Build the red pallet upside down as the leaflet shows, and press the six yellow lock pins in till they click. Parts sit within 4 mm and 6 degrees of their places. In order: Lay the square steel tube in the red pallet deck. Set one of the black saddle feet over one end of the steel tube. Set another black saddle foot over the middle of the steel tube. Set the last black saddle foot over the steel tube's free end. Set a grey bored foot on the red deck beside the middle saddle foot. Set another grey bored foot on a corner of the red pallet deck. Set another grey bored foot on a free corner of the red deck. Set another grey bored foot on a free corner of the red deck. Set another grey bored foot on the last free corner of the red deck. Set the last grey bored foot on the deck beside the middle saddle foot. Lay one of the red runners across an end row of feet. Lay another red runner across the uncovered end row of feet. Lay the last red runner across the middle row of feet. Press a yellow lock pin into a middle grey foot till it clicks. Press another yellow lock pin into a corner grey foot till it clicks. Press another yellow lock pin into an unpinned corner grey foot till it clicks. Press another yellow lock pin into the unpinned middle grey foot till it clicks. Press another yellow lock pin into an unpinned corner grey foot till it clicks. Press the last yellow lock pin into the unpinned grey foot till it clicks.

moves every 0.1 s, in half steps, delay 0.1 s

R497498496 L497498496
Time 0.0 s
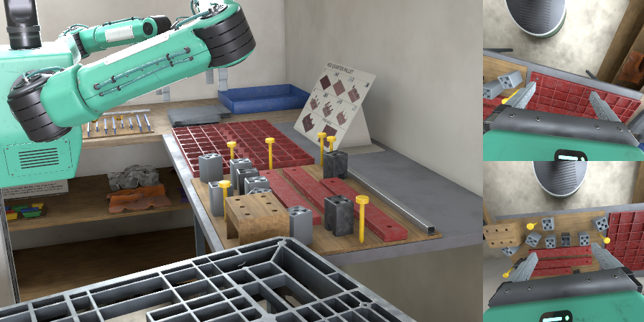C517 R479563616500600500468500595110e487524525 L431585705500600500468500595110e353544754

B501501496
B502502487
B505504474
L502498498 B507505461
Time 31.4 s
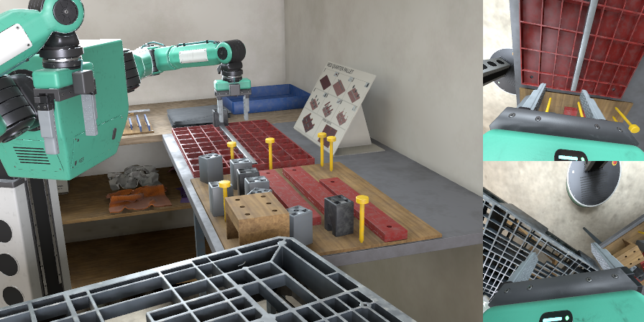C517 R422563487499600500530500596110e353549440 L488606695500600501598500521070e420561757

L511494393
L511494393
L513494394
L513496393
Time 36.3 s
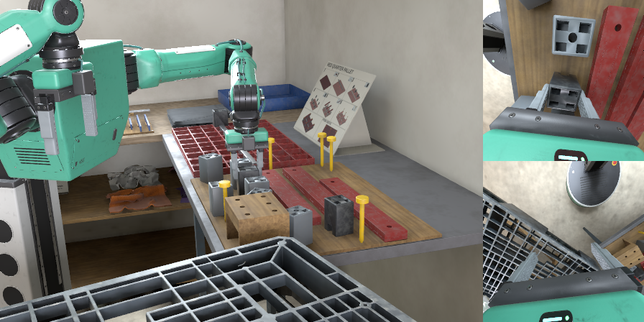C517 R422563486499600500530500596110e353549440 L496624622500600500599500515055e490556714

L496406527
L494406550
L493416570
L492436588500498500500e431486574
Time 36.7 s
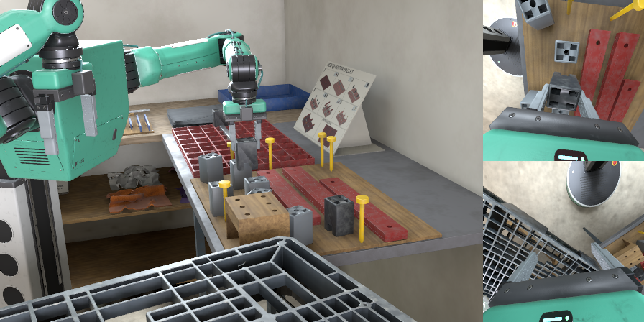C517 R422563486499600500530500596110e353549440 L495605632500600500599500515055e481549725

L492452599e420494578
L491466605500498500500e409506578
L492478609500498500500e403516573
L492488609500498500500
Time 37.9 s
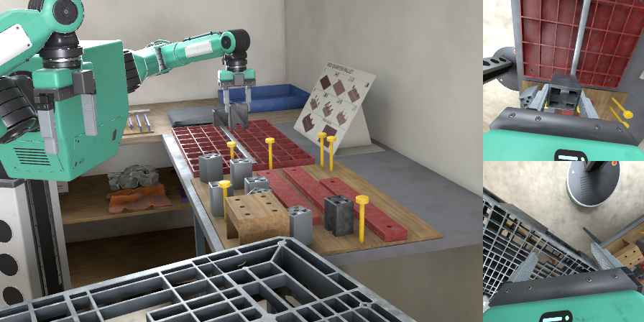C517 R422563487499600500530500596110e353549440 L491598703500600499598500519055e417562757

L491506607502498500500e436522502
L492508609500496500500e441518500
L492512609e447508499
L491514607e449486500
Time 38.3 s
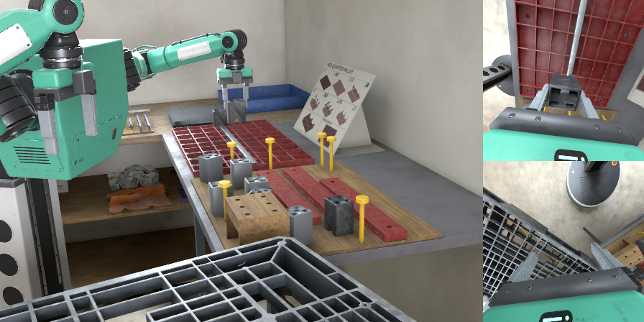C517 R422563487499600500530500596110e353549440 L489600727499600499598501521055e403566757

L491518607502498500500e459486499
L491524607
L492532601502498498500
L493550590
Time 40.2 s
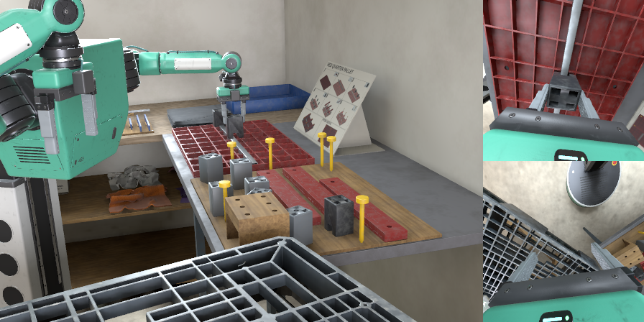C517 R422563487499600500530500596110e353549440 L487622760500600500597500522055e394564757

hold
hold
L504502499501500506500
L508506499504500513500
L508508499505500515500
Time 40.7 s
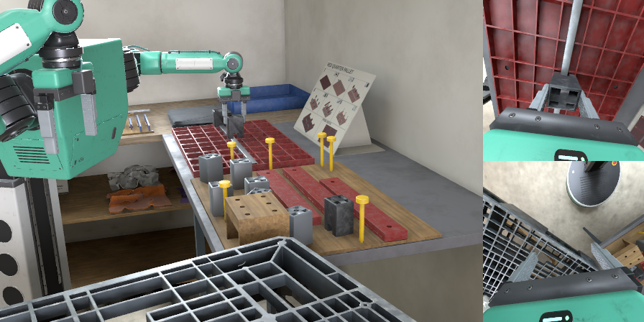C517 R422563487500600500530500596110e353549440 L488622760495600501597505522055e397563757

L504506501504500513500
L498506500
L496508501
L492506499500500500500
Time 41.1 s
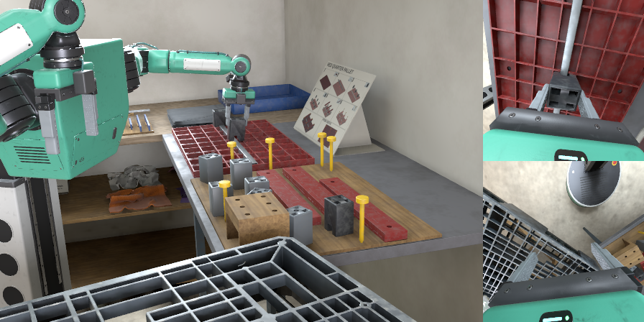C517 R422563487499600500530500596110e353549440 L489625760489599503597510522055e401561758

L491502497
L497502494
L503502493500500498500e500506500
L499504496499500492500e484512499
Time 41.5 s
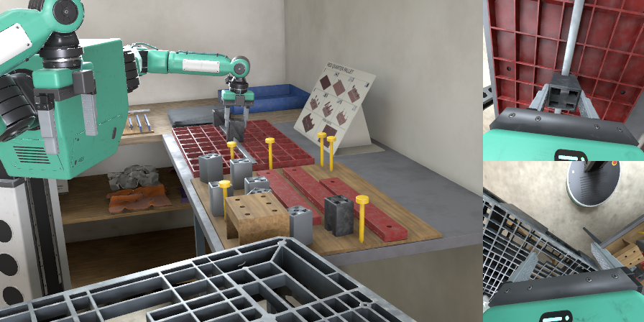C517 R422563487499600500530500596110e353549440 L488626759489599503597510522055e401562758

L494508501496498487500
L490510502495498485500
L490512504496500487500
L492512503
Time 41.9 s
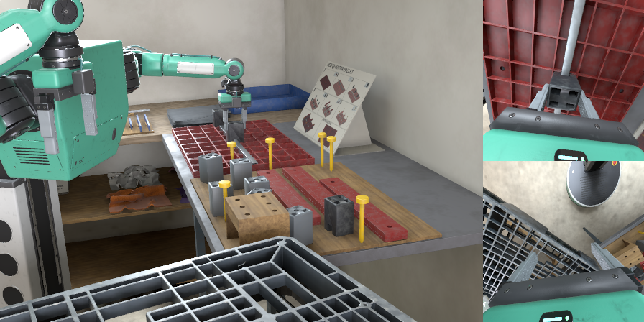C517 R422563487500600500530500596110e353549440 L487628760499600500597501523055e394564757

L496508501500500498500
L498504500
hold
hold
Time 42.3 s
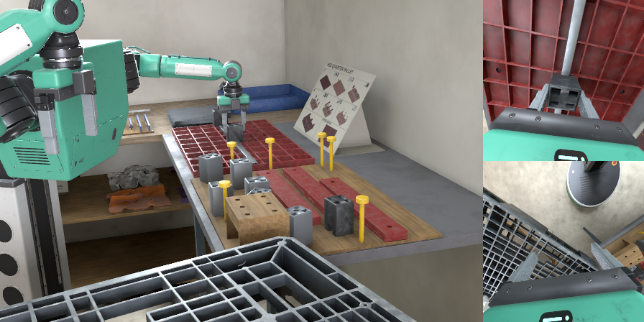C517 R422563486499600500530500596110e354549440 L487630760500600500597500523055e394564757

hold
L496500501500500500512
hold
hold
hold
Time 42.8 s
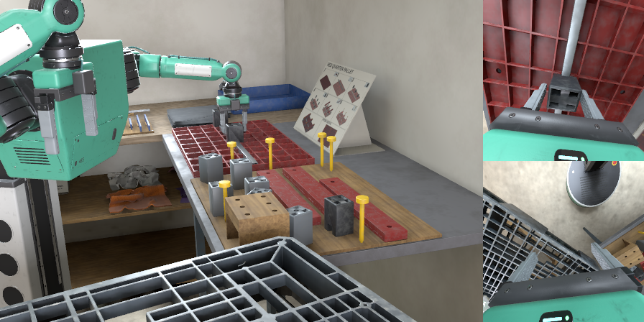C517 R422563487499600500530500596110e353549440 L487630760500600500597500523067e394564757

L500486498
L500464498
L501444492
L502434477e500502500
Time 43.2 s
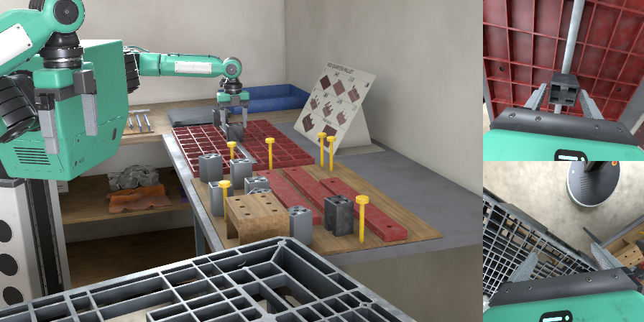C517 R422563487499600500530500596110e354549440 L487623759500600500597500523067e394563757

L512440451e514504502
L524454423500498500500e529500503
L529466406500496500495e541496503
L532474397500496500500e551494504
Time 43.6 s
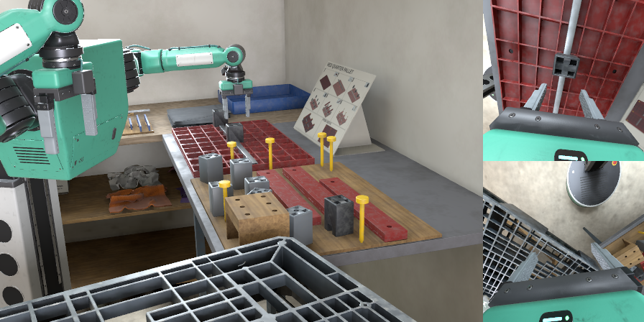C517 R422563487499600500530500596110e353548440 L492613744500600500597500524063e399563757

L532482397e559494502
L530486396498496500500
L530488396
L530492396500496500500
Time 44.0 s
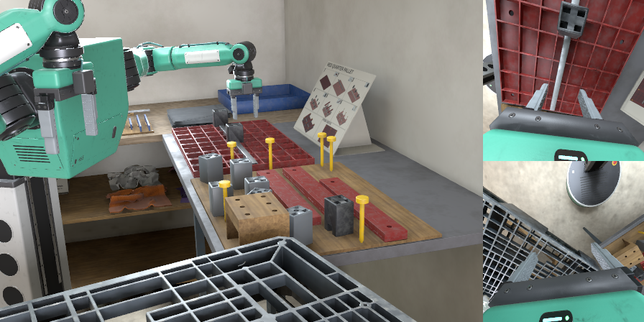C517 R422563487499600500530500596110e353548440 L499610721500600500596500527062e413561758

L531492396500496500500e582490493
L533492395
L531494396498496500500
L531494396
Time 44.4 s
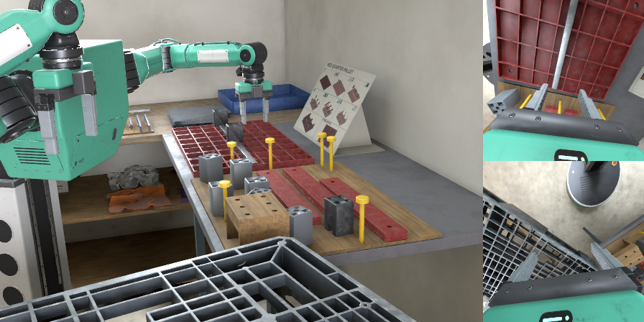C517 R422563487499600500530500596110e353549440 L506609698500600500595500530062e432558755

L532494397500496500500
L532494397
L530494398500496498500
L530494396
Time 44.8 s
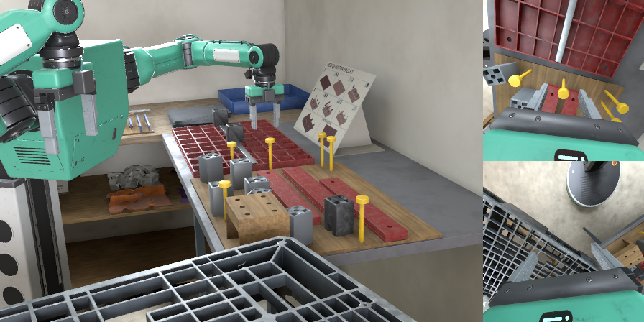C517 R422563486499600500530500596110e353549440 L513608675500600501595500532062e453555747

L531494396498496500500e594482442
L532494397498496500500e589476437
L532492397500496498500e588484429
L531494396e583492426
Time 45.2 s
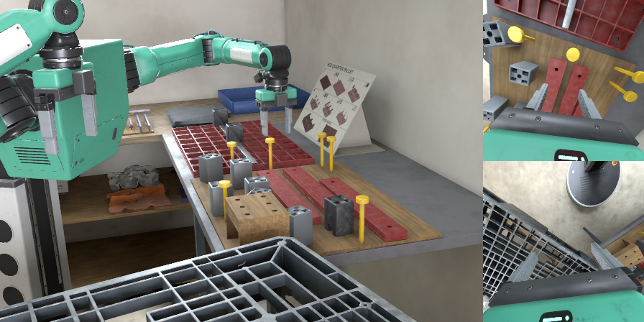C517 R422563486499600500530500596110e353549440 L521607652500600500594500535062e473551733

L531496396500498500500e580488418
L530494398500496500500e572490417
L530492398498496498500e563492417
L532494399498496498500e560492409
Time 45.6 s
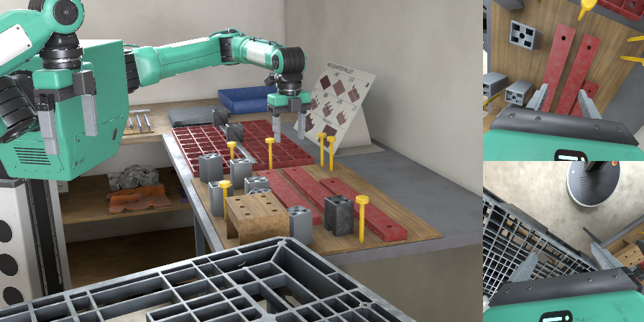C517 R422563486499600500530500596110e353549440 L528606629500600500593500538062e489549715

L532494399500496500500e555494406
L532494397e551496400
L530496398500496498500e544494398
L530498398
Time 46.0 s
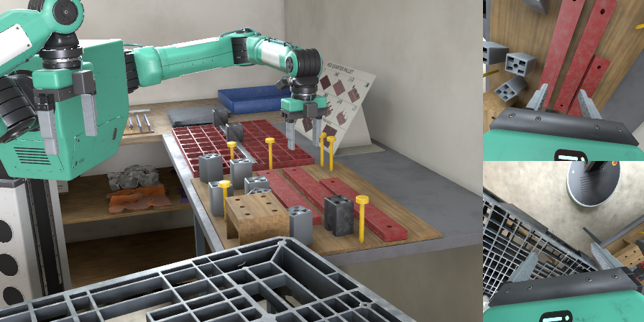C517 R422563486499600500530500596110e353549440 L535605606500600501592500540062e500547693

L532498397498496498500
L532500399
L532502399500496498500
L532508399e513502382
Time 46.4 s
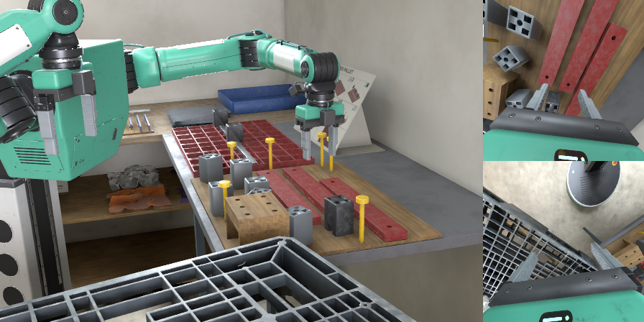C517 R422563486499600500530500596110e353549440 L543605583500600500590500543062e506548670

L530516402500496500500
L529524408
L523532429498498498500
L514534461
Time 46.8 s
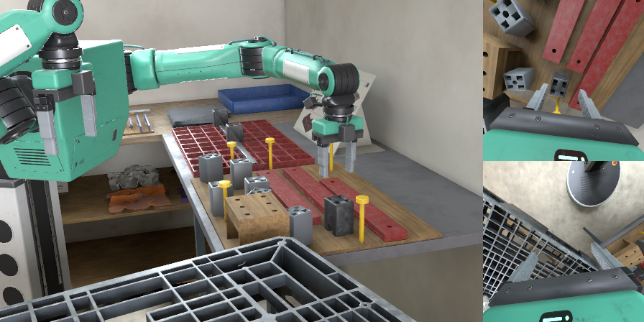C517 R422563486499600500530500596110e353549440 L549611563499600501589500545062e507552647

L506532487
L502520500
L501510504
L498506502
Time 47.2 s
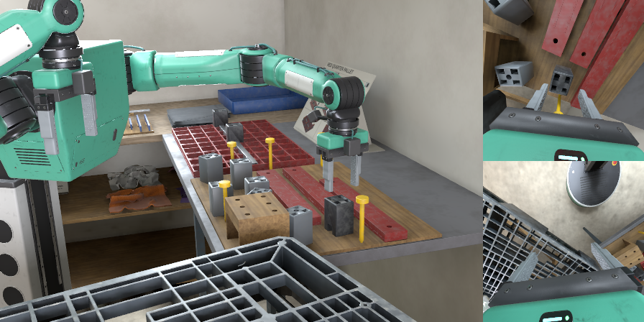C517 R422563486500600500529500596110e353549440 L550616561500600500589500545062e506555644

L498504502
hold
hold
hold
hold
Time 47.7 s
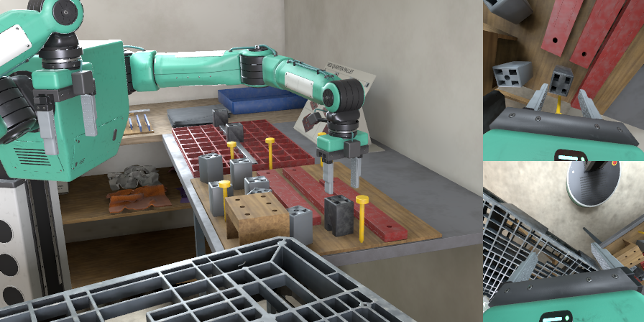C517 R422563486499600500530500596110e353549440 L550617561500600500589500545062e506555644

hold
L499498506
hold
hold
hold
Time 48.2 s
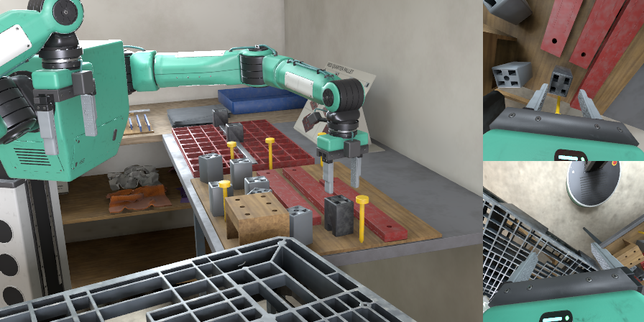C517 R422563486499600500530500596110e353549440 L550617561500600500589500545062e506555645

L492504499500508500500
L488512498500516500500
L489532498500514500500e499514492
L494552499500508500500e498520488
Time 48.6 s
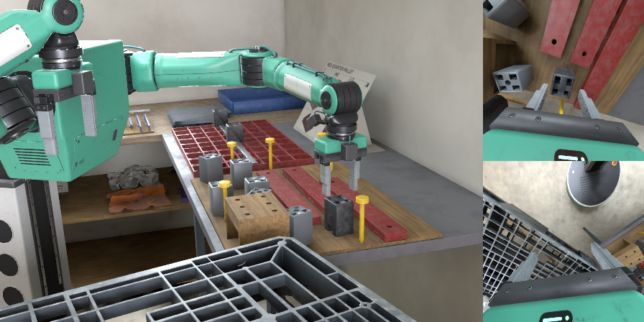C517 R422563486500600500530500596110e353549440 L548620560500600500593500537062e506557644

L496552501e498524488
L496538503e499526492
L498516502
L499504504
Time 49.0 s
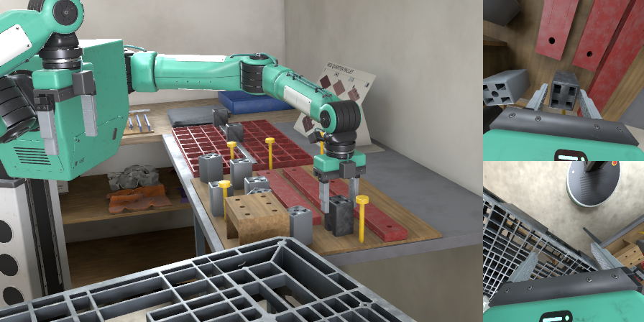C517 R422563486499600500530500596110e353549440 L548629560500600500593500536062e506561643

hold
L498498502500500500460
L498498502500500500460
L498498502500500500460
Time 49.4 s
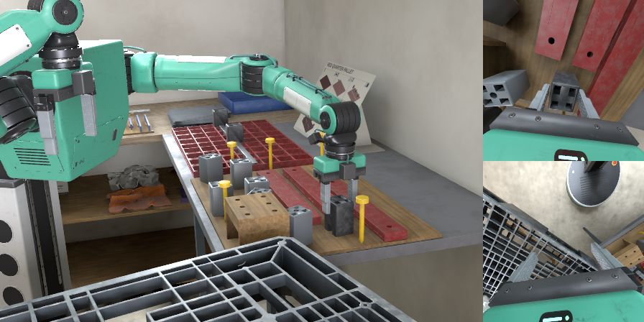C517 R422563486500600500530500596110e353549440 L548629560500600500593500536047e506561643

L498498502500500500490
L498498502500500500490
L498498502500500500490
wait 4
L497476507
L494452513
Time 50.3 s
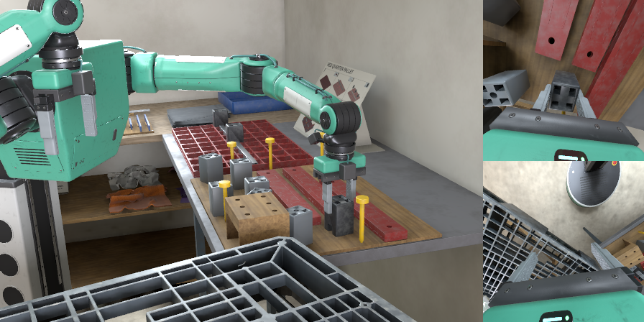C517 R422563486499600500530500596110e353549440 L548628560500600501593500536047e506560644

L486436539500492498500
L477436567500484500500e506460572
L470444586498476500500
L465452597498470500500
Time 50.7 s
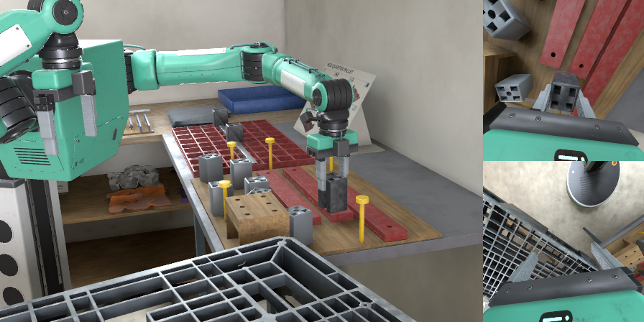C517 R422563486500600500530500596110e353549440 L544615573501600500589499546047e507552660

L464462601500468502500
L464464601500468502500
L462470603500468502500e478482601
L463472605500466502500e472480600
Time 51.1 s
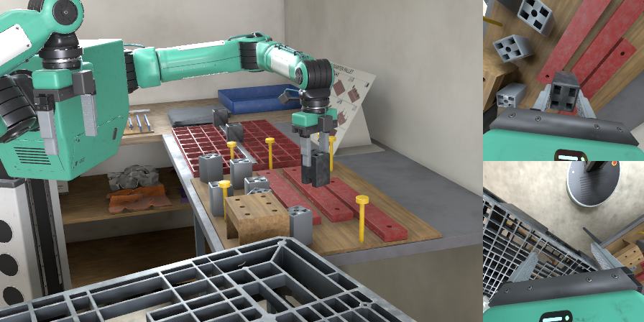C517 R422563486499600500530500596110e353549440 L536607594501600500575500566047e504548683

L461472606502466502500
L461474606502466502500
L461476606500466502500
L463476605500466500500
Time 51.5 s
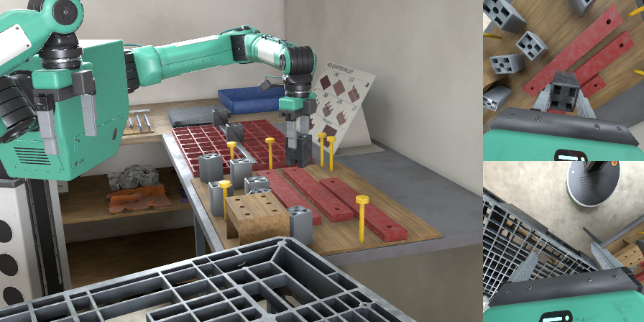C517 R422563486499600500530500596110e353549440 L528602617500600500556500583047e495546705

L463476605500466500500e444494588
L463476605500466502500
L462476603500466502500
L462476603500466502500
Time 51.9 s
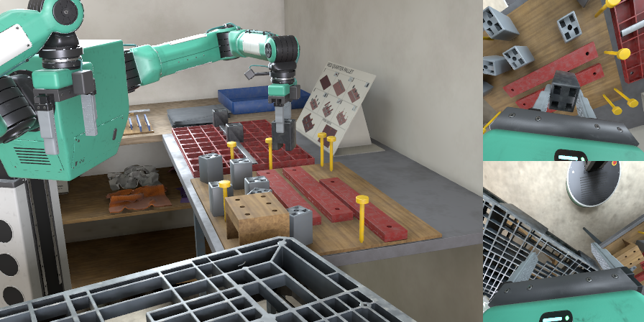C517 R422563486499600500530500596110e353549440 L520597640500600500533500594047e481546725

L463478605500466500500
L461484608500466500500
L461490608500466502500
L460496604500466502500
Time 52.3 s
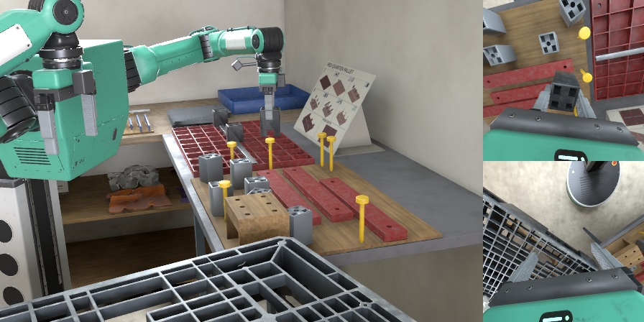C517 R422563487499600500530500596110e353549440 L512594663500600499508501600047e462550741

L462508603502466502500
L464520601502468500500
L465540593500472500500
L469560582500476500500
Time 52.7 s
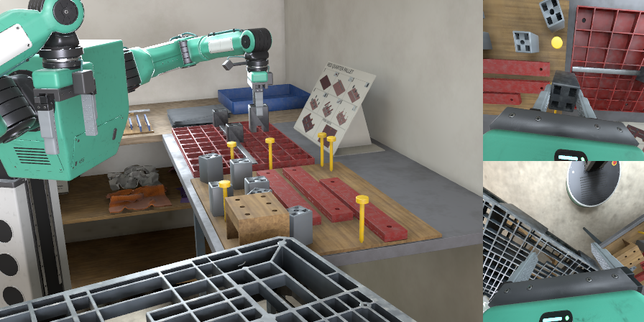C517 R422563487499600500530500596110e353549440 L505599685500600499484501599047e441556752

L477578558
L486586537502496500500
L493572517e484508503
L497550505500500500500e496506499
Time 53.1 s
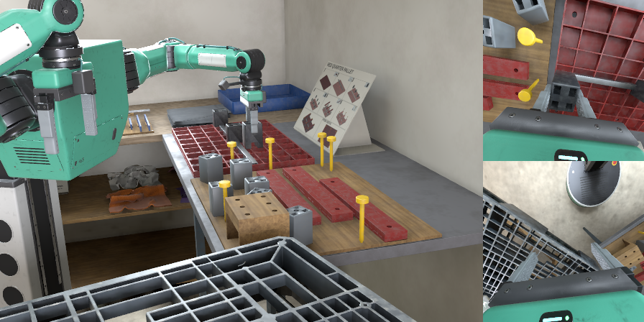C517 R422563487499600500530500596110e353549440 L502617694500600500478500597047e431559755

L498528500e502502498
L498514500e502498500
L498506500e500500500
L498504500
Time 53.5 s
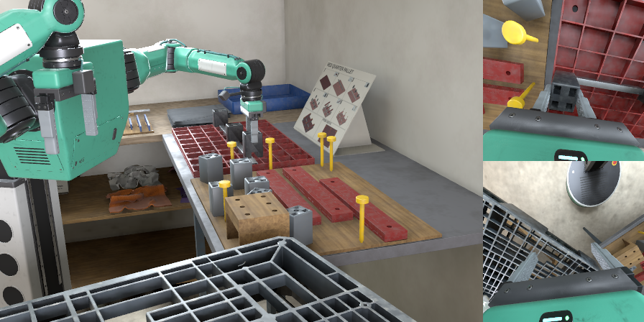C517 R422563487499600500530500596110e353549440 L502621694500600500478500597047e431559755

hold
hold
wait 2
L498498498
L497498496
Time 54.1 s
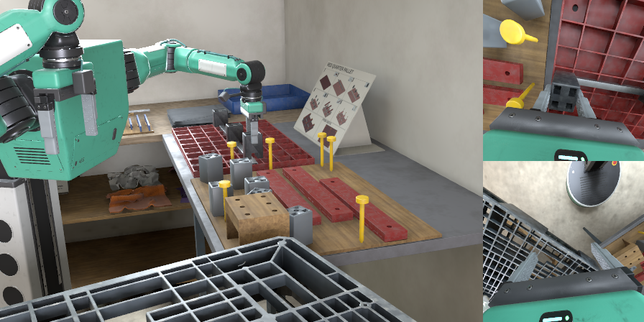C517 R422563487499600500530500596110e353549440 L502622694500600500478500597047e431559755

hold
hold
hold
L502502502495500505500
L506506501491500510500
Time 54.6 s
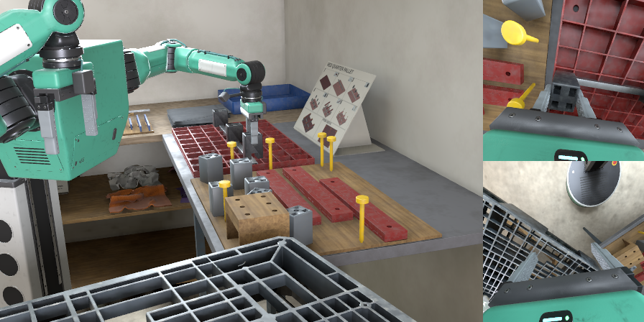C517 R422563487499600500530500596110e353549440 L502622694499600499478500597047e432559755

L506506501490500512500
L504506501489500510500
L500508500
L496510501498500502500
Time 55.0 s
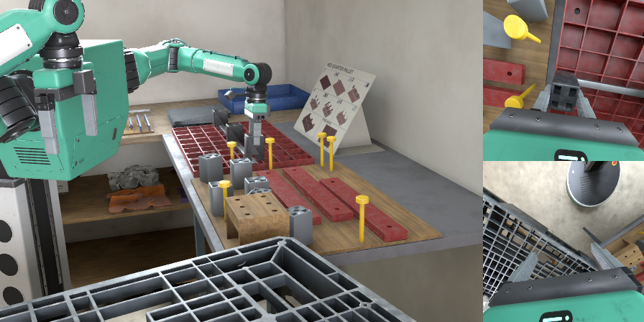C517 R422563487499600500530500596110e353549440 L503624694491599492477506597047e434559754

L494506499
L490504500
L495502505
L499502508502500498500
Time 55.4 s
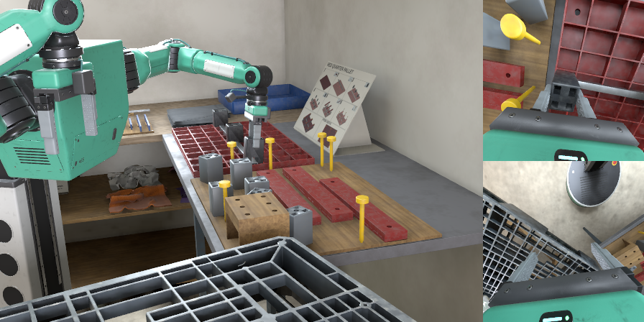C517 R422563486499600500530500596110e353549440 L502626694491599492477506597047e433559754

L498504502507500495500
L494508499511498490500
L491512495512500488500
L491512495509500490500
